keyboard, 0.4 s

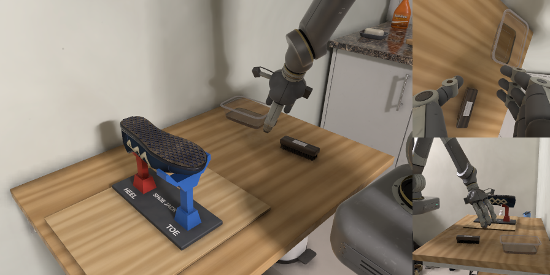R 200 482 990, -13 89 45, 43 -36 83, 76, tips 0 -51 175, 30 48 178, 0 48 178, -30 48 178. Base. Camera 588, 0 49 87, 100 1 0

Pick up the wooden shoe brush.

> d51 r14 s30 k9 e12 j2
